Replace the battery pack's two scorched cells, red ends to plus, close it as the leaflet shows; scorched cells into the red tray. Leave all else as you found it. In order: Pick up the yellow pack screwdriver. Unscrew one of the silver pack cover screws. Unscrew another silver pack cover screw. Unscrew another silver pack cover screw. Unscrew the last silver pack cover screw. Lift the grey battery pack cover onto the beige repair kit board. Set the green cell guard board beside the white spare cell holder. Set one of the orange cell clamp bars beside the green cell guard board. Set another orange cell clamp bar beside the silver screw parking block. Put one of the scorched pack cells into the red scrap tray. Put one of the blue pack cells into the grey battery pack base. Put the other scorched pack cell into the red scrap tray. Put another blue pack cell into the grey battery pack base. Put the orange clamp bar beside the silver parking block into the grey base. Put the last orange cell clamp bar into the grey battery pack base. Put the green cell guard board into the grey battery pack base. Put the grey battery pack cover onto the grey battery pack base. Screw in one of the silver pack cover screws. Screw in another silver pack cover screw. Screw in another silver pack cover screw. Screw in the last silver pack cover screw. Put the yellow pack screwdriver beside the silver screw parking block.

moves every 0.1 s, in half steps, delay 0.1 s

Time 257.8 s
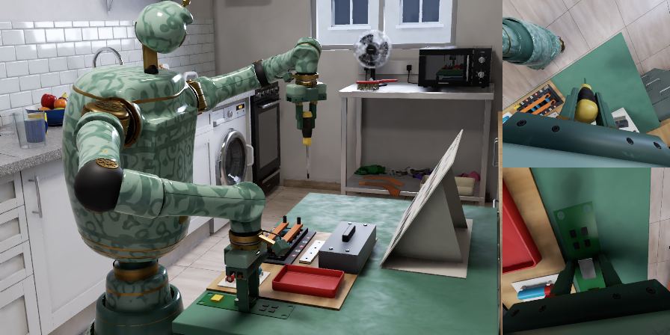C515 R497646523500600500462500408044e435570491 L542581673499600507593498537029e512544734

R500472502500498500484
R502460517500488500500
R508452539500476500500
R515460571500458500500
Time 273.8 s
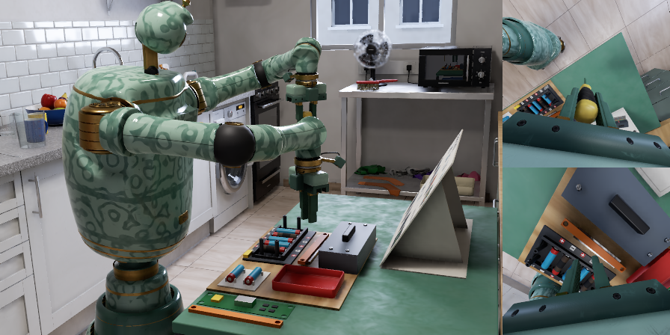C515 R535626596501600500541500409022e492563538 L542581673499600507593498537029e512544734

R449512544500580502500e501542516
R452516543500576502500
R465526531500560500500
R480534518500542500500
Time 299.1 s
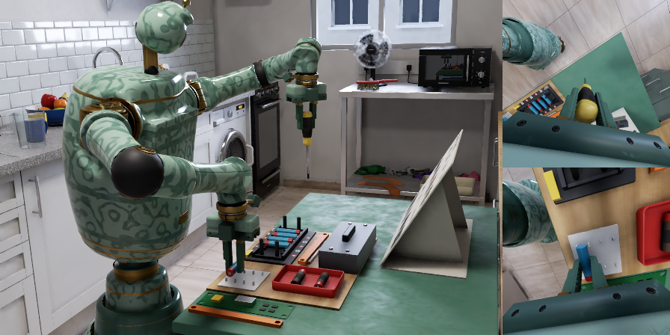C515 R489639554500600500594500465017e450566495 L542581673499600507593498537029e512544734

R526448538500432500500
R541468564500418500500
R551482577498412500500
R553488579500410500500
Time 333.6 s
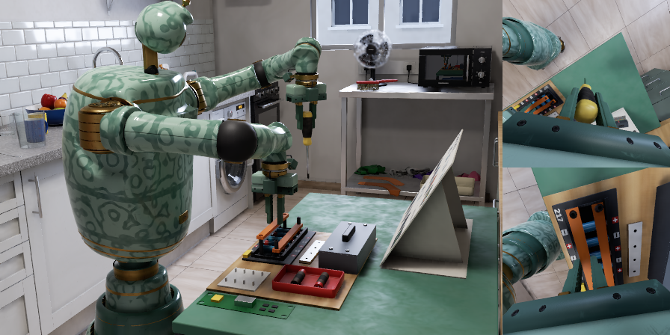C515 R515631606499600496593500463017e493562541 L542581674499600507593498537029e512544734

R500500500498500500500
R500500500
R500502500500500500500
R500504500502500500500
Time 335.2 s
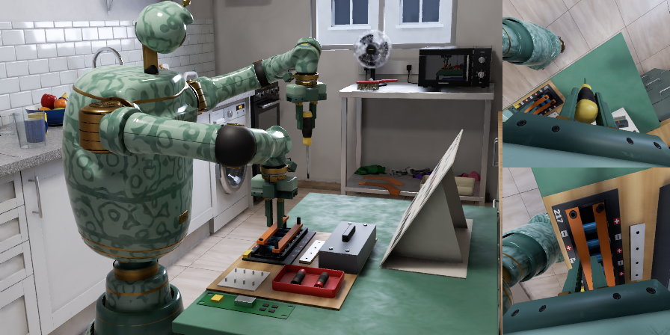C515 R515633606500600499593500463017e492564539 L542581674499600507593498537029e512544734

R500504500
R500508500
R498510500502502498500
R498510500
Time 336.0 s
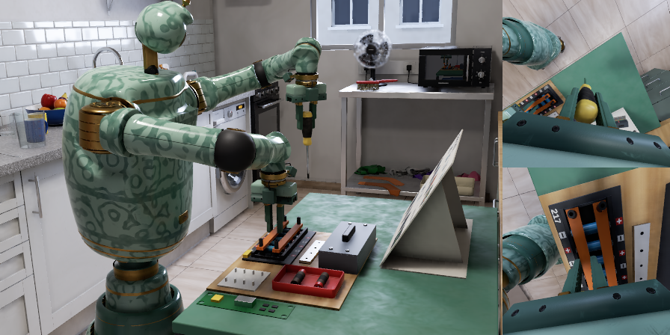C515 R515637606500600500593500462017e492566538 L542581674499600507593498537029e512544734

R498508500
R500510500
R500498500500500500500
hold
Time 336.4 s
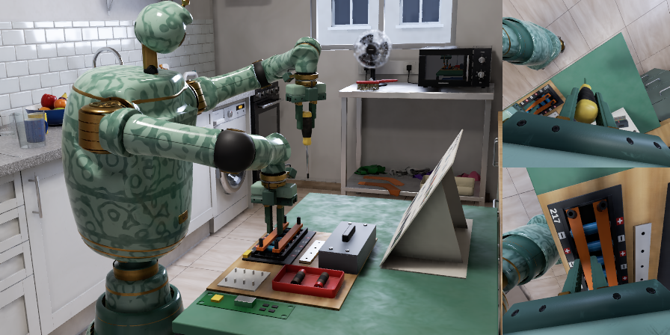C515 R515637606500600500593500463017e492567539 L542581674499600507593498537029e512544734

hold
hold
R498500500
hold
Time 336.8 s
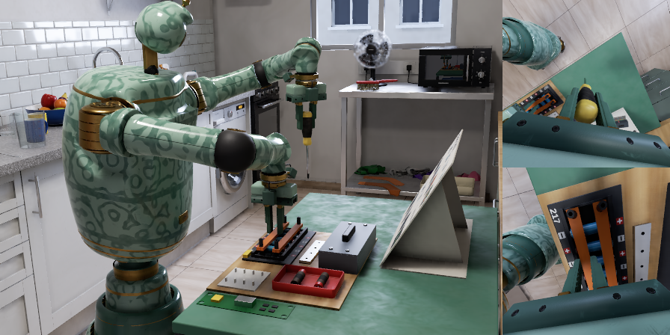C515 R515637606500600499593500463017e492567539 L542581674499600507593498537029e512544734

R498498500
R498488500
R498478500498500502500
R498474502
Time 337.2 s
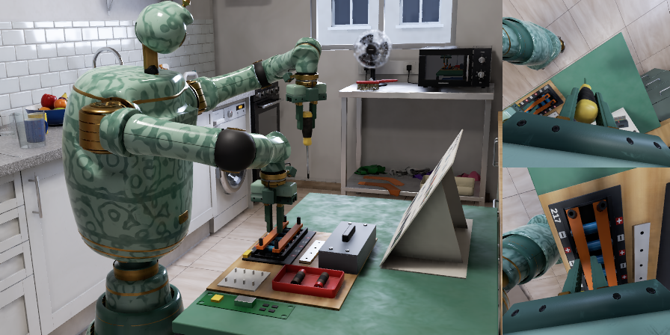C515 R515636605500600499593500463017e492566539 L542581674499600507593498537029e512544734

R498474502496500501500
R498474502
R498476500498500502500
R498486500498500502500
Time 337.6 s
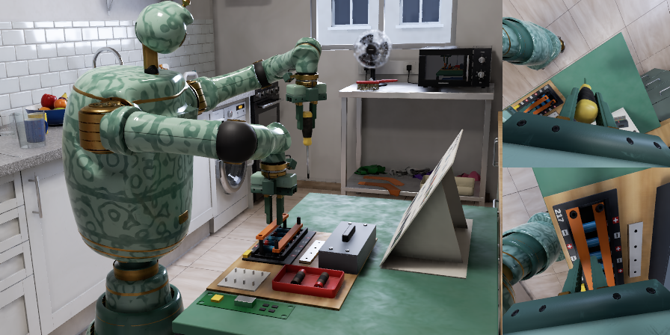C515 R514630606499600497593500463017e492562540 L542581674499600507593498537029e512544734

R500494500
R500498500
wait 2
R500502500
R500506500
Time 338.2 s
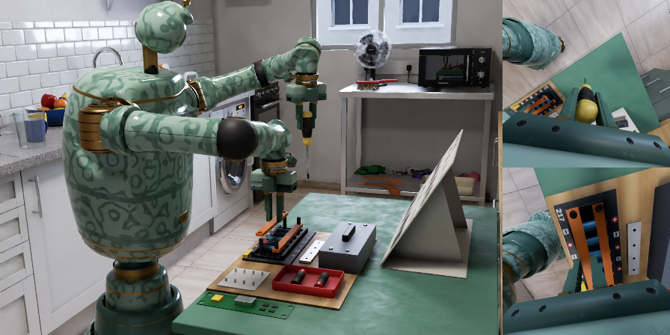C515 R514629606499600496593500463017e493561540 L542581674499600507593498537029e512544734

R500506500
hold
R498502500
R496502501498498500500
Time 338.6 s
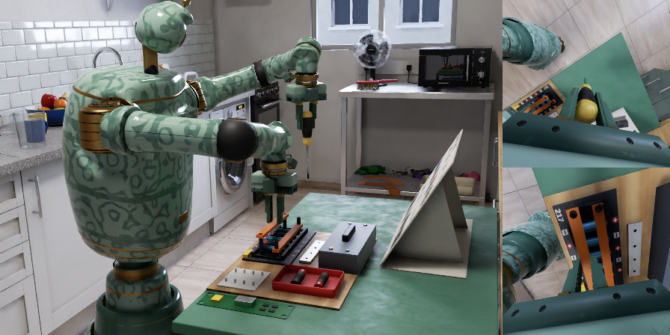C515 R515630606499600496593500463017e493561540 L542581674499600507593498537029e512544734

R498500502
R500500502500500502500
R500500500500500502500
R500502500
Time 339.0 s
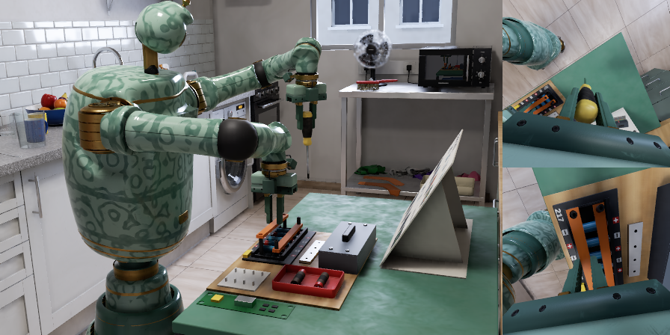C515 R515631606498600495593500463017e493561541 L542581674499600507593498537029e512544734

R498504500502500498500
R498504500
R498504500505500497500
R500504500505498497500
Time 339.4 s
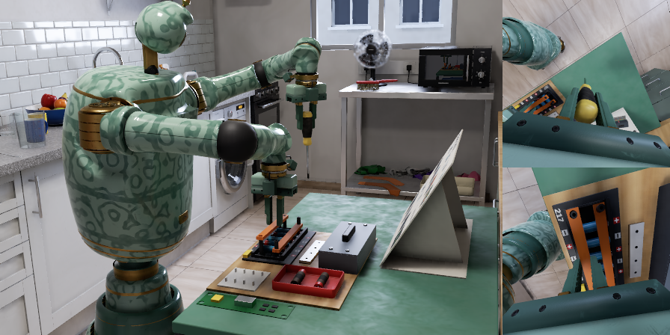C515 R515632606499600496593500463017e493562541 L542581673499600507593498537029e512544734

R498502500504500499500
R498502500502502500500
hold
R500502500
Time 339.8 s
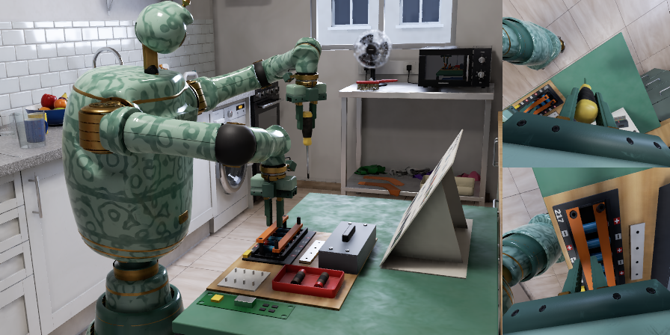C515 R514633606500600499593500463017e492563539 L542581674499600507593498537029e512544734

hold
R500500500500498498500
hold
R498498500500500500500
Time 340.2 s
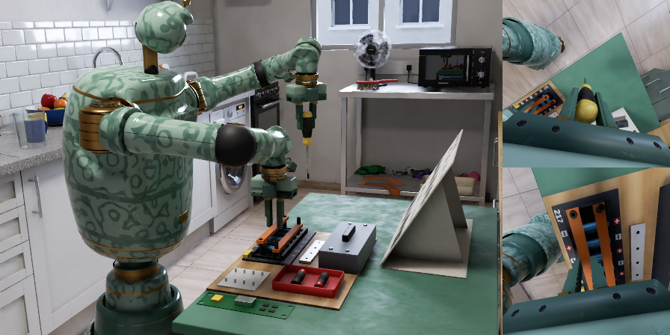C515 R515633606500600499593500463017e492564539 L542581674499600507593498537029e512544734

hold
R498502500
R498508500502500500500
R498510500
R498510500502500498500
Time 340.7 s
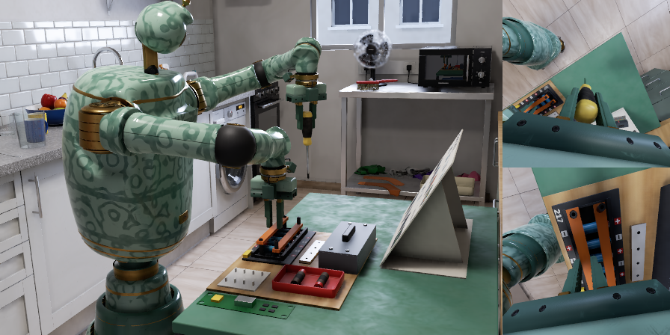C515 R514634606500600500593500463017e492564538 L542581674499600507593498537029e512544734

R498510500
R500510500
R500510500
R500508500
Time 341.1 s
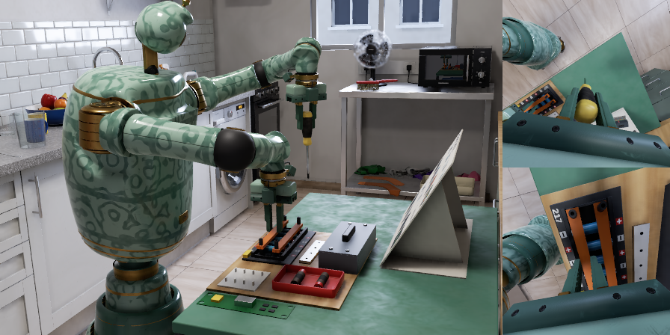C515 R514636606501600501593500463017e491566538 L542581674499600507593498537029e512544734

R498508500
R498510500
R500498500500500500500
hold
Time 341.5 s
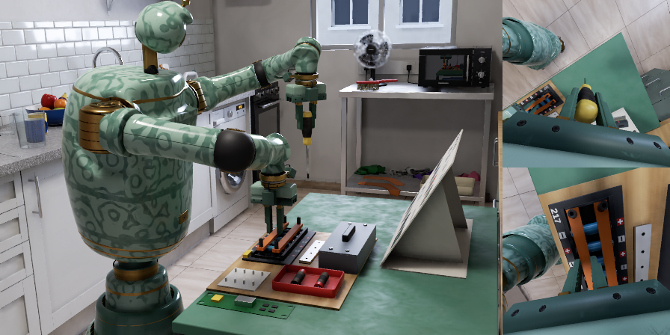C515 R515637606501600500593499463017e492567538 L542581674499600507593498537029e512544734

hold
hold
R498500500
hold
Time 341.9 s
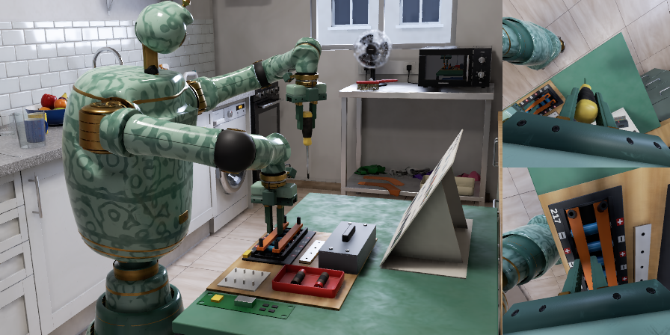C515 R515637606500600500593500463017e492566538 L542581674499600507593498537029e512544734

hold
R498488502
R498478502498500502500
R498472502496500501500
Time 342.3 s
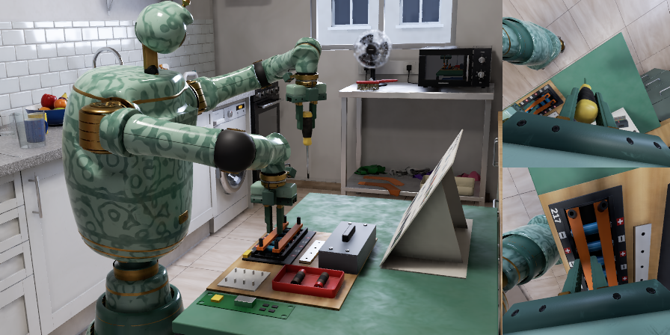C515 R514637606501600500593500463017e492566538 L542581674499600507593498537029e512544734

R498474500496500501500
R498474500
R498476502498502502500
R498486502
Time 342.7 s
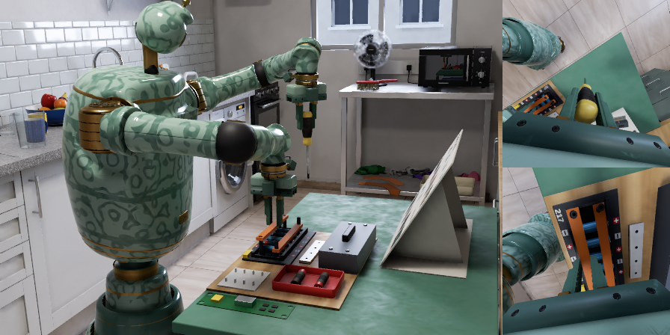C515 R514631606500600498593499463017e492562539 L542581674499600507593498537029e512544734

R500494502
hold
hold
hold
R500502498500498500500
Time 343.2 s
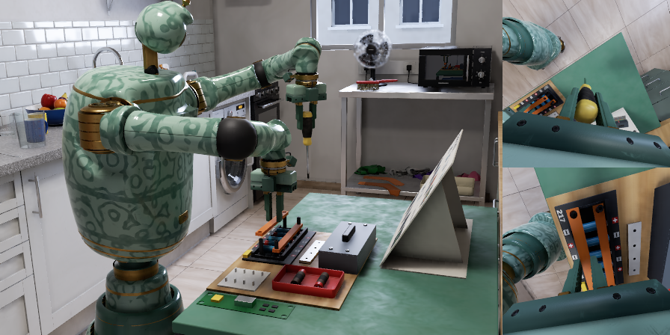C515 R514629606499600497593500462017e493560540 L542581674499600507593498537029e512544734

R500506498
R500506498
R500504498498500500500
R498502500
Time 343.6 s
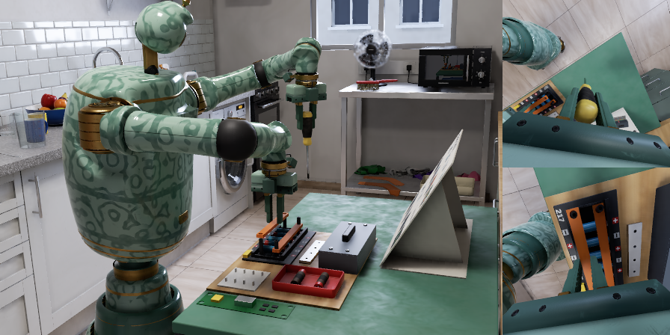C515 R515630606499600497593500463017e493561540 L542581674499600507593498537029e512544734

hold
R498500502
R500500502498500502500
R500502500
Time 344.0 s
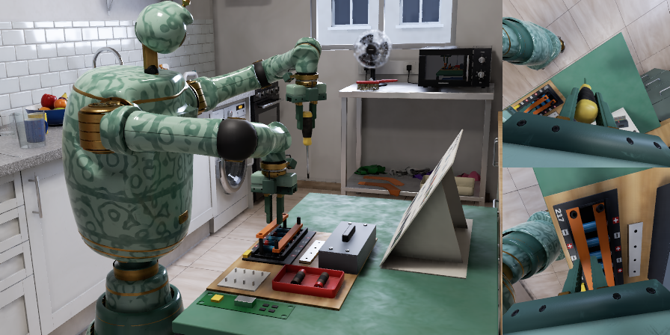C515 R515631606499600496593499463017e493561540 L542581673499600507593498537029e512544734

R500502500500500500500
R498502500502500498500
R498504500505500497500
R498504498504498499500
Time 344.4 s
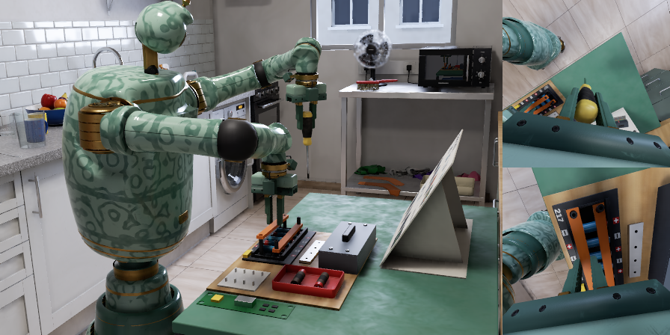C515 R515631606499600496593499463017e493561541 L542581673499600507593498537029e512544734

R498504498504498499500
R498504500504502499500
R498502502
hold
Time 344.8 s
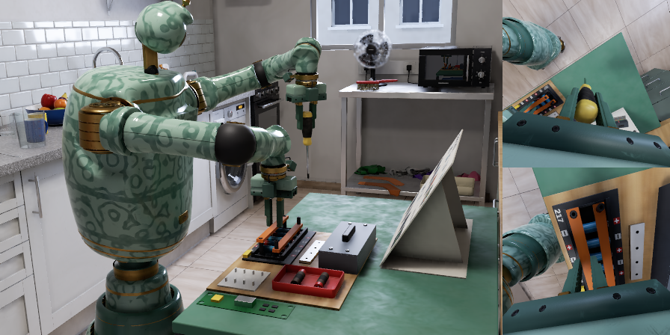C515 R514633606500600499593500463017e492563539 L542581674499600507593498537029e512544734

R500502500
R500506500502500498500
R500508500
R498510500
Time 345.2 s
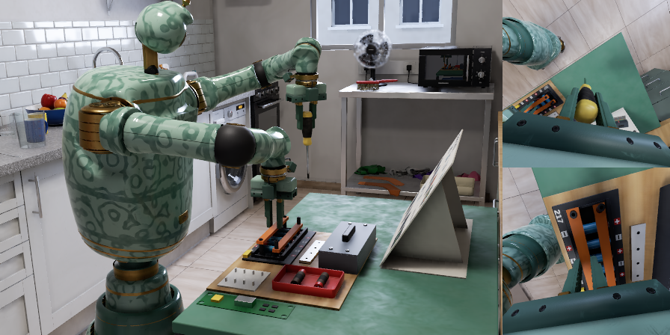C515 R515634606500600500593500463017e492564538 L542581674499600507593498537029e512544734

R498512500
R500510500
R500508500
hold
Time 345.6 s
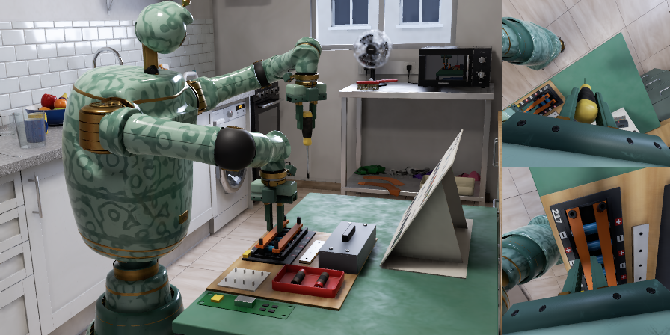C515 R515636606501600501593500463017e492565538 L542581674499600507593498537029e512544734

R498500500
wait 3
R500500500
R498502500
R498502500
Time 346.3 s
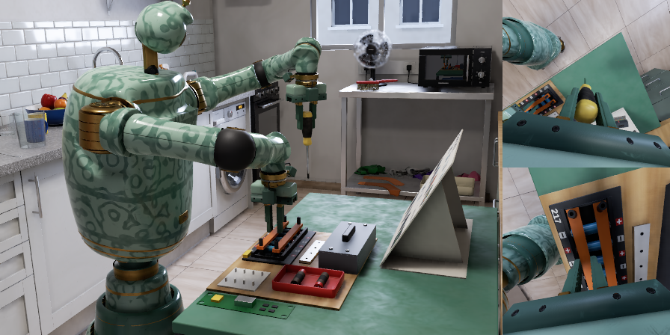C515 R515637606501600501593500463017e492566538 L542581674499600507593498537029e512544734

R500502500
hold
R498502502
hold
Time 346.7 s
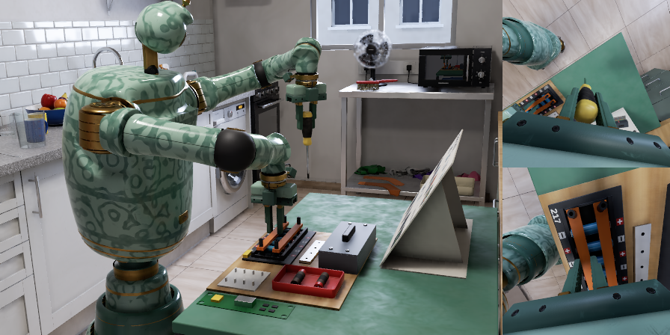C515 R515637606501600501593500463017e492566538 L542581674499600507593498537029e512544734

R498500500
hold
hold
R500500500502500500511
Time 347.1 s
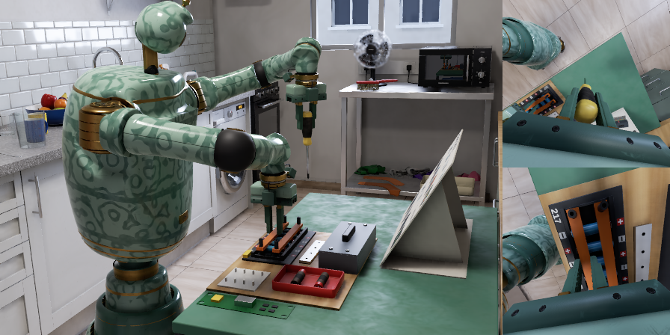C515 R514637606501600501593500463017e492566538 L542581674499600507593498537029e512544734

hold
hold
hold
R498498500
R498488500
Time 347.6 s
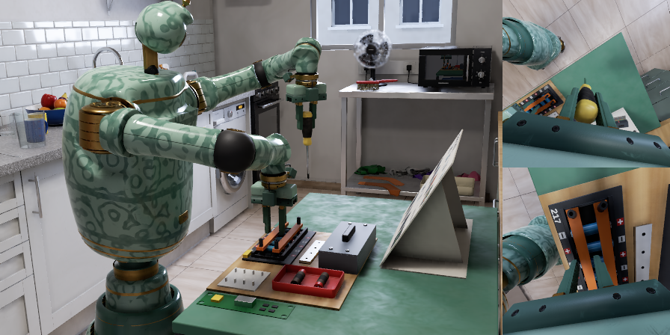C515 R515638606500600501593500463028e491567538 L542581674499600507593498537029e512544734

R498476500500500500516
R498456498500510500500
R496442489500522500500
R490454453500538500500
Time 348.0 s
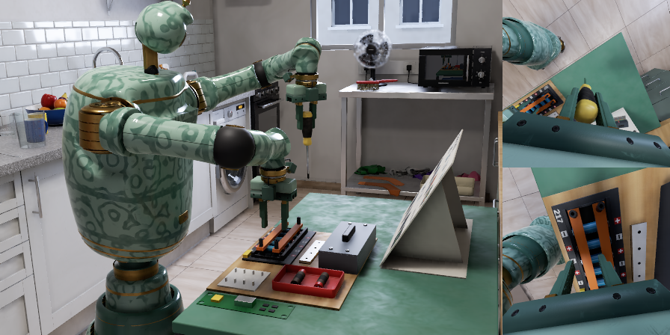C515 R514632605500600501592500460044e491563537 L542581674499600507593498537029e512544734

R482478412500554500500
R477498389500560502500
R474512384500562502500
R474518384500562502500
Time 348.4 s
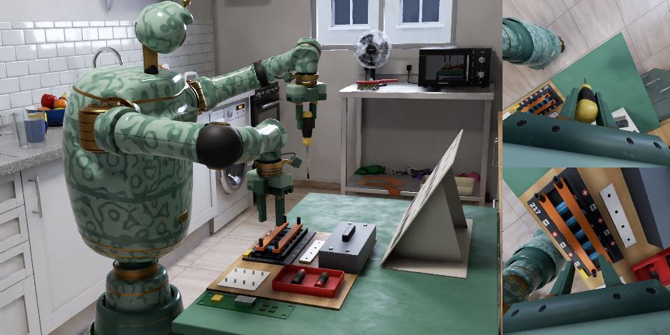C515 R511626589501600502571500430044e483561522 L542581673499600507593499537029e512544734

R474518382498562502500
R474516382498562502500
R474518382500562502500
R474518382500562502500
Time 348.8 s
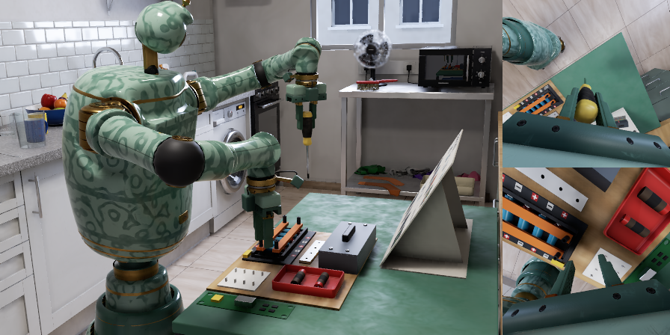C515 R506630564501600501532501405044e465564504 L542581674499600507593499537029e512544734

R474516384500560502500
R476516384498560502500
R475516388498558502500
R481512408498544500500
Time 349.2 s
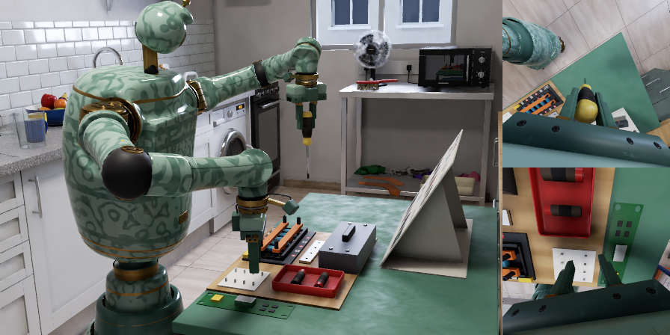C515 R500634538500600501485501401044e445565493 L542581673499600507593498537029e512544734

R486510433500528500500
R492504463500514500500
R497500487
hold
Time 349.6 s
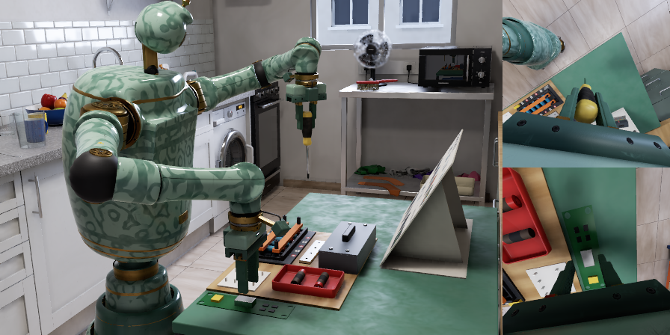C515 R497636523500600501462501408044e434565490 L542581673499600507593498537029e512544734

hold
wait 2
R500500502
hold
hold
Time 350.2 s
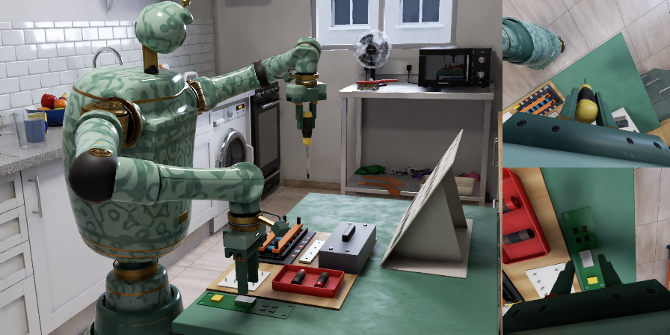C515 R497636523500600501462501408044e434565490 L542581673499600507593498537029e512544734

hold
R500514502498502502500
R500530502
R500532502
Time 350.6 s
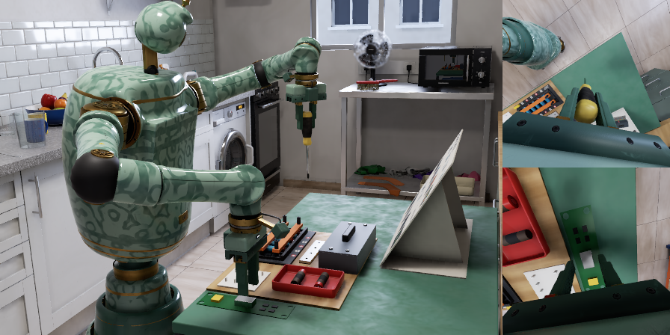C515 R497638523500600500461500408044e435566490 L542581674499600507593498537029e512544734

R498528500
R498524500
R498522500
R500512500
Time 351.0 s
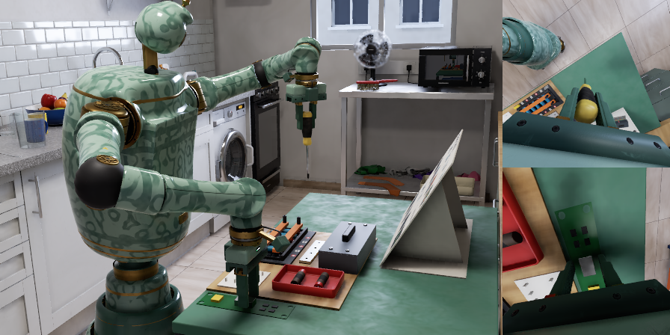C515 R497644523500600500461500408044e436569491 L542581673499600507593498537029e512544734

hold
hold
R498498500500500500460
R498500500500500500460
R500500500500500500468
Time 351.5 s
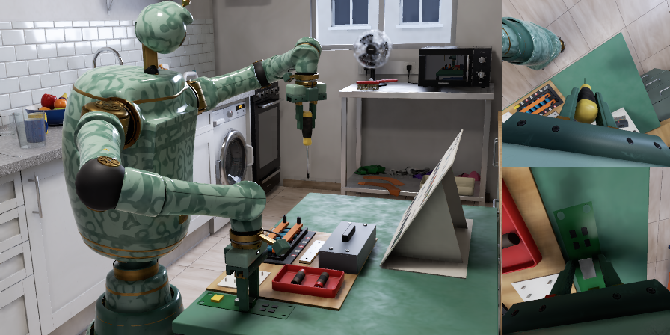C515 R497645523500600500461500408032e436569491 L542581674499600507593498537029e512544734

hold
hold
hold
R498488500
R498474502500498500500
